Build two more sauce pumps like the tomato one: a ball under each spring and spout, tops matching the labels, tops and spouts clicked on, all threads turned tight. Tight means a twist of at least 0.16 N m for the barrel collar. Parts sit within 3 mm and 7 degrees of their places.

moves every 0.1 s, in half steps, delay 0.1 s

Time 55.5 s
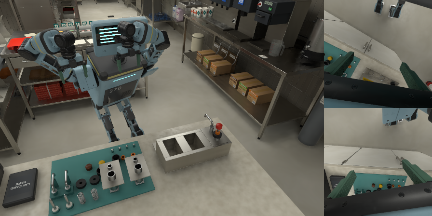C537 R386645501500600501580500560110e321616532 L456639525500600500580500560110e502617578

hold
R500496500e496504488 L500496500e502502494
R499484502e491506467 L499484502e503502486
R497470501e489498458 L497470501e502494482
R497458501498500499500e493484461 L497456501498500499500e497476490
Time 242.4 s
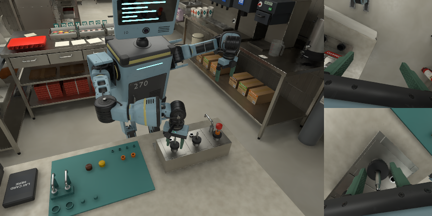C537 R520696431500600500400500508055e442643435 L596656531500600500585500553110e605627604

R500500500500396500500e498496499
R500500500500398500500
R500500500500400500500
R500500500500432500500
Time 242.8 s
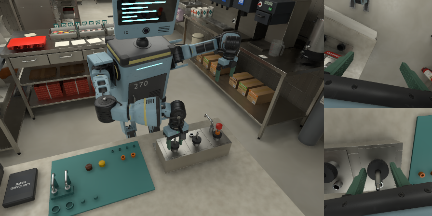C537 R520696431500600500423500436055e442643435 L596656531500600500585500553110e605627604

R500500500501474498500
hold
R500500500500500500500
R500500500500500500460
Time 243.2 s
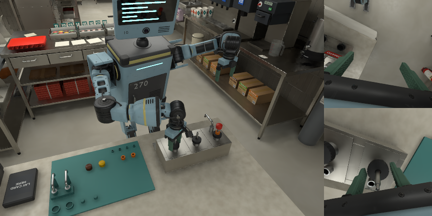C537 R520696431500600500439500421055e442643435 L596656531500600500585500553110e605627604

R500500500500500500460
R500500500500500500460
R500500500500500500490
R500500500500504500490
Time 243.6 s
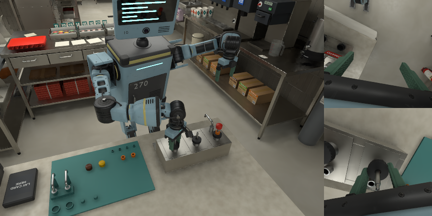C537 R520696431500600500439500421045e442643435 L596656531500600500585500553110e605627604

R500500500500536500490e502494501
R500500500500576500500
R500500500500598500500
R500500500500602500500
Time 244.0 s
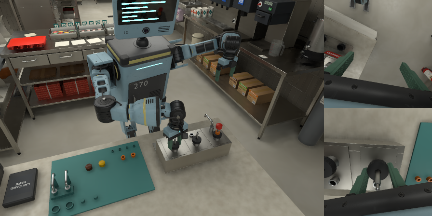C537 R520696431500600500409500458045e442643435 L596656531500600500585500553110e605627604

R500500500500602500500e502496501
R500500500500604500500
R500500500500604500500
R500500500500604500500
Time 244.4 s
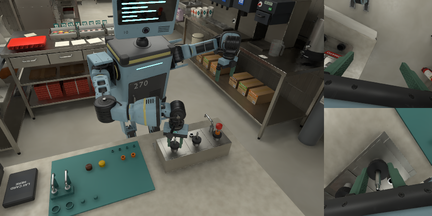C537 R520696431500600500406500534045e442643435 L596656531500600500585500553110e605627604

R500500500500604500500e500498500
R500500500500602500500
R500500500500602500500
R500500500500604500500e500500500
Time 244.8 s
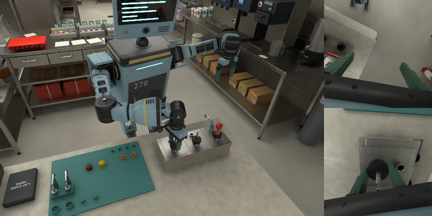C537 R520696431500600500457500590045e442644435 L596656531500600500585500553110e605627604

R500500500500604500500
R500500500500604500500
R500500500500604500500
R500500500500602500500e498498499
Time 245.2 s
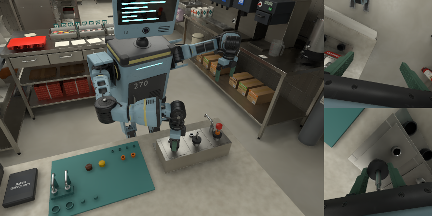C537 R520696431500600500534500594045e443644435 L596656531500600500585500553110e605627604

R499500502500602500500
R499500502500604500500
R499500502500604500500
R500500500500602500500e500498500
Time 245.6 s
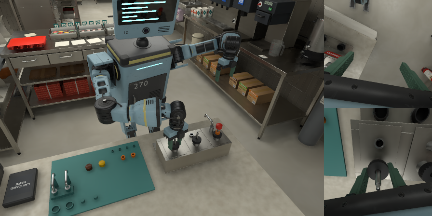C537 R520696431500600500590500543045e442645435 L596656531500600500585500553110e605627604

R500500500500602500500
R500500500500604500500
R499500502500604500500
R499500502500604500500e500498500
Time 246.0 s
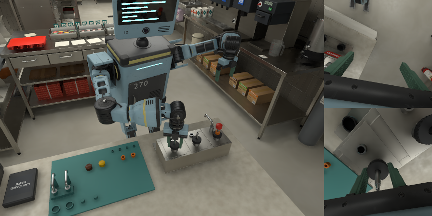C537 R520696431500600500594500467045e442645435 L596656531500600500585500553110e605627604

R500500500500604500500
R500500500500600500500
R500500500500568500500
hold
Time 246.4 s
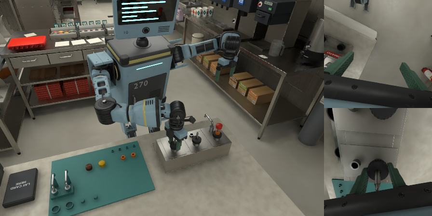C537 R520696431500600500553500415045e442646435 L596656531500600500585500553110e605627604

R500500500500504500500
hold
R500500500500500500511
hold
hold
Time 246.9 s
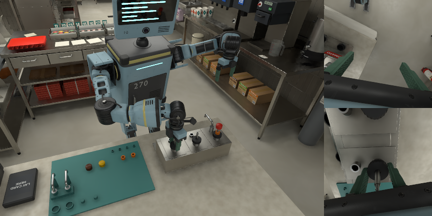C537 R520696431500600500551500414056e442646435 L596656531500600500585500553110e605627604

hold
R500500500500498500500
R502500501500466500500
R502500501500424500500e500492500
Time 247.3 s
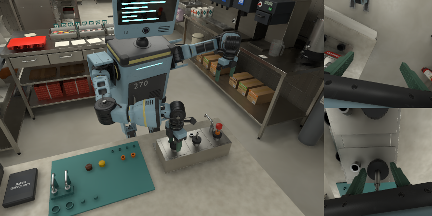C537 R520696431500600500560500420056e442646435 L596656531500600500585500553110e605627604

R500500500500402500500
R498498499500398500500
R498500499500396500500
R500500500500396500500e500494500
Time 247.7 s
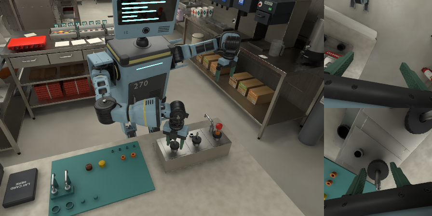C537 R520696431500600500599500483056e442645435 L596656531500600500585500553110e605627604

R500500500500396500500
R500500500500398500500
R500502500500398500500
R500500500500396500500e500494500
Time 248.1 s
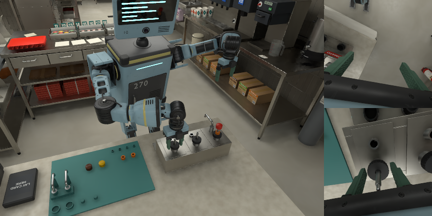C537 R520696431500600500582500557056e442645435 L596656531500600500585500553110e605627604

R500498500500396500500
R500498500500398500500
R500502500500398500500
R500502500500396500500e500494500
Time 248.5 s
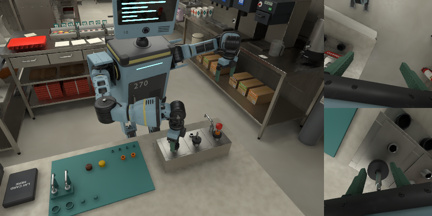C537 R520696431500600500517500598056e442644435 L596656531500600500585500553110e605627604

R500500500500396500500
R500498500500398500500
R500500500500398500500
R500500500500396500500e500496500
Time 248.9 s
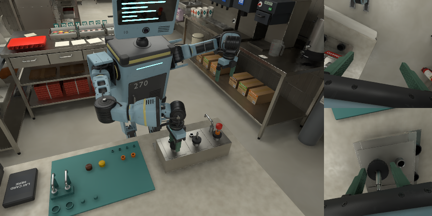C537 R520696431500600500443500582056e442644435 L596656531500600500585500553110e605627604

R500500500500396500500
R500500500500398500500
R502500501500398500500
R500500500500396500500e498494499
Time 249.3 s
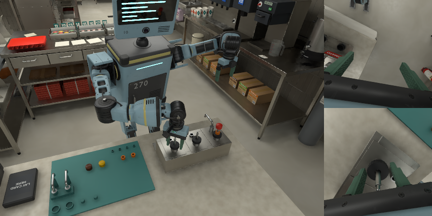C537 R520696431500600500402500518056e443644435 L596656531500600500585500553110e605627604

R500500500500396500500
R500500500500398500500
R500500500501398498500
R500500500501400498500e498496499
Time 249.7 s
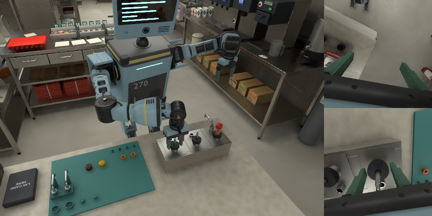C537 R520696431500600500418500443056e442643435 L596656531500600500585500553110e605627604

R500500500500432500500
R500498500500472500500
R500500500
hold
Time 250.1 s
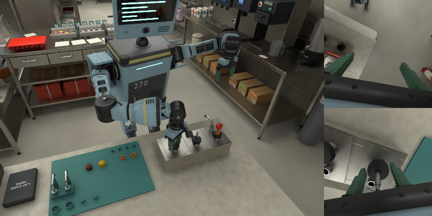C537 R520696431500600500439500421056e442643435 L596656531500600500585500553110e605627604

R500500500500502500460
R500500500500500500460
R500500500500500500460
R500500500500500500490
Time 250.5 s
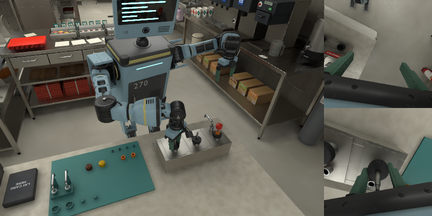C537 R520696431500600500439500421045e442643435 L596656531500600500585500553110e605627604

R500500500500504500490
R500500500500534500490
R500500500500574500500
R500500500500596500500e500498500
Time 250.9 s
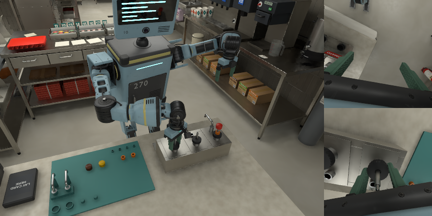C537 R520696431500600500420500440045e442643435 L596656531500600500585500553110e605627604

R500500500500600500500
R500500500500600500500
R500500500500602500500
R500500500500602500500e503498499
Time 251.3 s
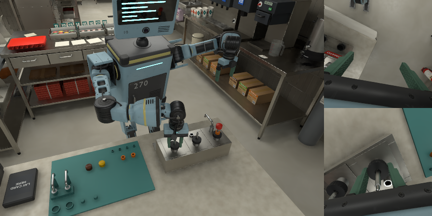C537 R520696431500600500401500513045e442644435 L596656531500600500585500553110e605627604

R500500500500600500500
R500500500500600500500
R500500500500602500500
R500500500500602500500e502496501
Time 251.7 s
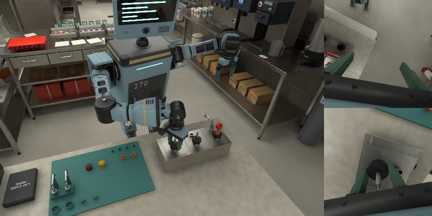C537 R520696431500600500437500578045e442644435 L596656531500600500585500553110e605627604

R500500500500600500500
R500500500500600500500
R500500500500600500500
R500500500500600500500e500498500
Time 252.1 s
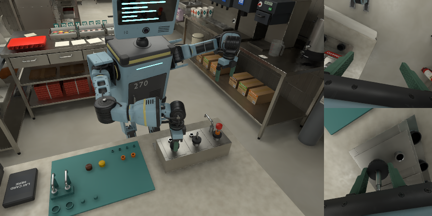C537 R520696431500600500508500600045e442644435 L596656531500600500585500553110e605627604

R500500500500602500500
R500500500500602500500
R500500500500600500500
R500500500500582500500e500498500
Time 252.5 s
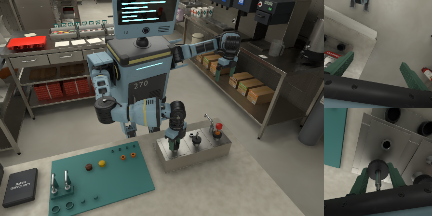C537 R520696431500600500575500566045e442645435 L596656531500600500585500553110e605627604

R500500500500560500500
R500500500500548500500
R500500500500546500500
R500500500500546500500
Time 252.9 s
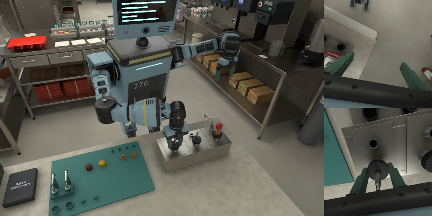C537 R520696431500600500595500531045e442645435 L596656531500600500585500553110e605627604

R500500500500546500500
R500500500500532500500
hold
hold
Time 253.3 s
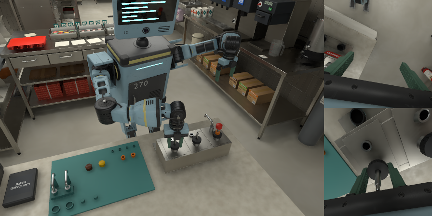C537 R520696431500600500600500510045e442645435 L596656531500600500585500553110e605627604

R500500500500502500512
hold
hold
hold
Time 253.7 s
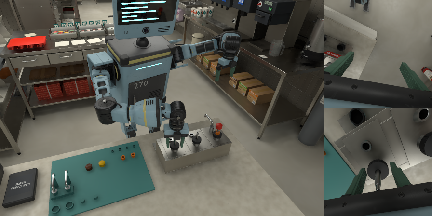C537 R520696431500600500600500509057e443645435 L596656531500600500585500553110e605627604

R500498500
R500480500
R500454500e500472500
R499426502e502456501
R497408501e502450501
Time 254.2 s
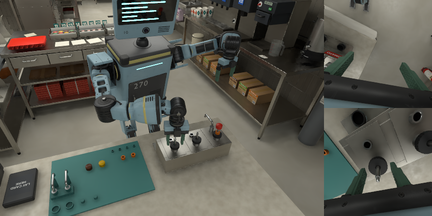C537 R520687431500600500600500509057e443640435 L596656531500600500585500553110e605627604

R477414505500496500500e482458496
R448436509500492500500
R423480513500490500500
R407526516502490501500
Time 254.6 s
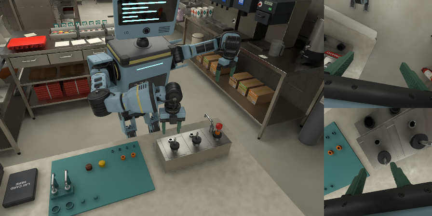C537 R510674432500600499599500514057e433634433 L596656531500600500585500553110e605628604

R405556515502490501500
R412566514500490500500
R416574515500490500500
R418576516501490503500e414532508
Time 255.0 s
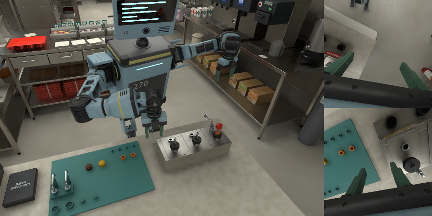C537 R490688436501600499598499521057e413642432 L596656531500600500585500553110e605628604

R421578514501488503500e419528514
R423578513500488500500
R430578511500490500500
R439576510502490501500
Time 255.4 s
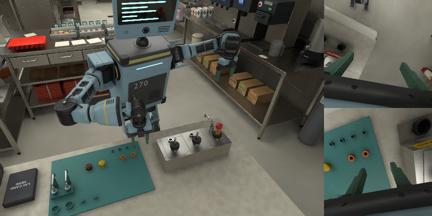C537 R473705438500600500596500529057e396649435 L596656531500600500585500553110e605627604

R457560508502492501500
R473542505500494500500
R487524502
R496512501500498500500
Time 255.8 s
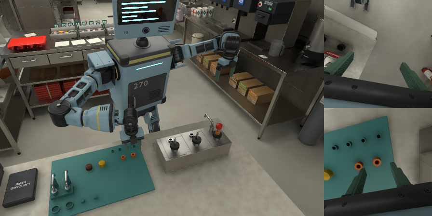C537 R466715440500600500594500534057e389653438 L596656531500600500585500553110e605627604

R500506500
hold
hold
R498514499500500500476
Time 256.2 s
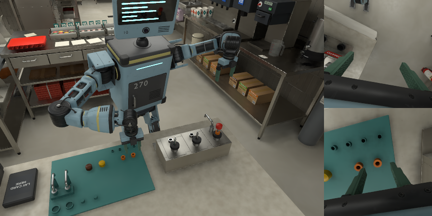C537 R466715440500600500594500534057e389653438 L596656531500600500585500553110e605627604

R498528499
R498534499
R500532500
R500526500
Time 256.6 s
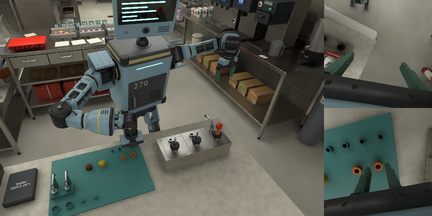C537 R466722439500600500594500534033e389656438 L596656531500600500585500553110e605627604

R502518501
R500510500
hold
hold
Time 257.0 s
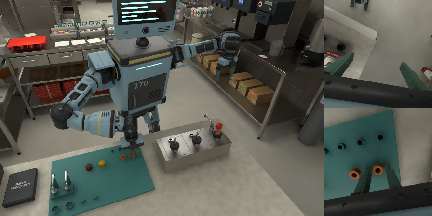C537 R466725440500600500594500534033e389657439 L596656531500600500585500553110e605627604

hold
R500500500500500500467
hold
hold
hold
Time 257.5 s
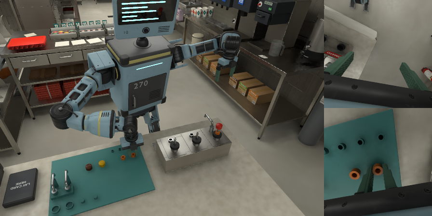C537 R466725440500600500594500534022e389657439 L596656531500600500585500553110e605627604

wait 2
R500490500
R502478501e501484496
R502458501
R506440502
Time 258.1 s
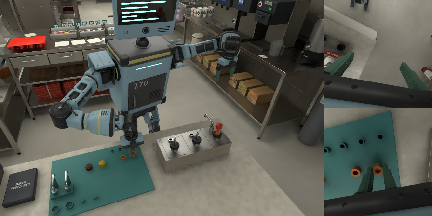C537 R466720440500600500594500535022e389654438 L596656531500600500585500553110e605627604

R515422501
R526410499
R539408499
R551412499
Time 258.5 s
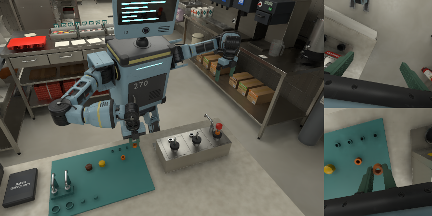C537 R472701439500600500594500534022e394648436 L596656531500600500585500553110e605627604

R564420499e569462480
R573428498
R580436496
R586444497
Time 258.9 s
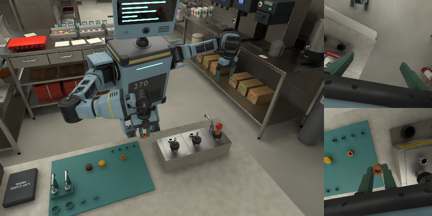C537 R487685439500600500594500534022e411640432 L596656531500600500585500553110e605627603

R592454499
R594462497
R597468496
R599474497
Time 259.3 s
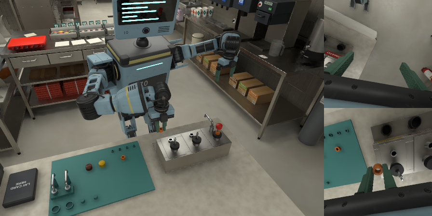C537 R508676439499600501594500534022e432636433 L596656531500600500585500553110e605627603

R601482497e598478524
R603486496e597478532
R603492496
R601498496
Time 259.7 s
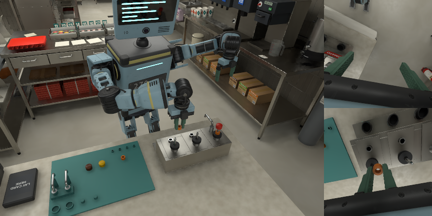C537 R530672438499600501594500534022e454632440 L596656531500600500585500553110e605627604

R592506497
R580512496
R556516497
R533516497
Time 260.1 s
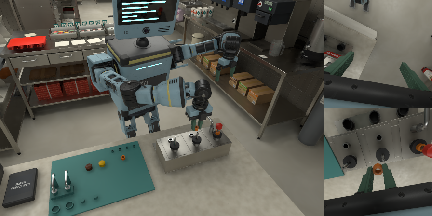C537 R547674438499600500594500534022e472631451 L596656531500600500585500553110e605627604

R515512495
R505508498
hold
R500502500
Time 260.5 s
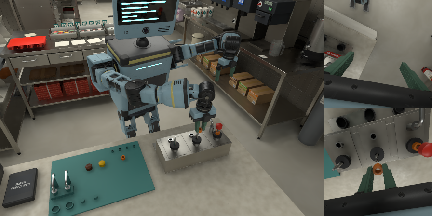C537 R549676438500600500594500534022e474632453 L596656531500600500585500553110e605627604

hold
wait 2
R496512511
R492524523
R492534516
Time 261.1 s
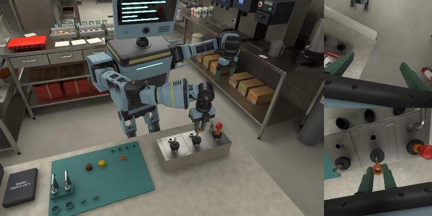C537 R548679440500600500594500534022e472634451 L596656531500600500585500553110e605627604

R496540505
R500544500e497518497
R501544498e499516497
R501536498
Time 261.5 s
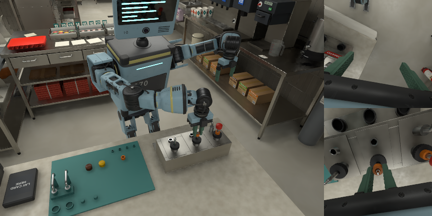C537 R548688441500600500594500534022e471638450 L596656531500600500585500553110e605627604

R500530500
R500514500
R500504500
hold
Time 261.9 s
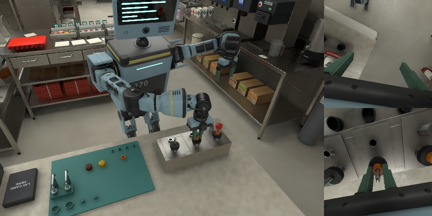C537 R548692441500600500594500534022e471640449 L596656531500600500585500553110e605627604

hold
R500500500500500500517
hold
hold
hold
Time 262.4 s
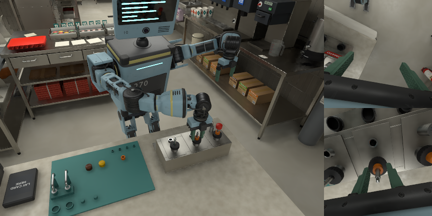C537 R548692441500600500594500534039e471640450 L596656531500600500585500553110e605627604

R500490500
R500472500
R500452500
R500436500
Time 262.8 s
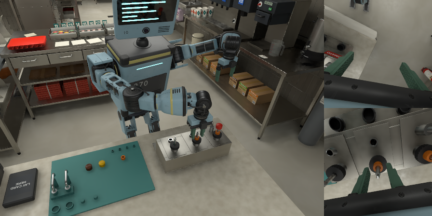C537 R548686441500600500594500534039e471638450 L596656531500600500585500553110e605627604

R483430500
R454434498
R424456494e426478452
R405490494e405496445
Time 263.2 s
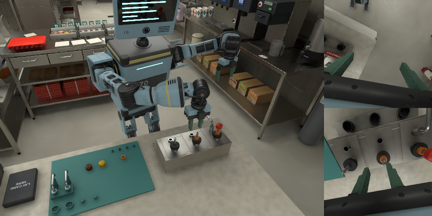C537 R539673440500600499594500534039e462631444 L596656531500600500585500553110e605627604

R394516494e396514446
R394530494e395524454
R396536495e398526466
R398540496e399526475
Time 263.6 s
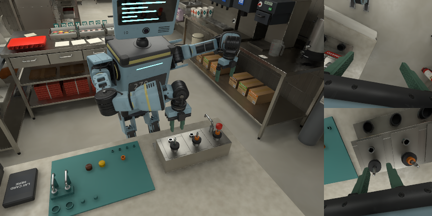C537 R516678439500600499594500534039e439635434 L596656531500600500585500553110e605627604

R400544494e400526482
R400550494
R400550494
R402550495
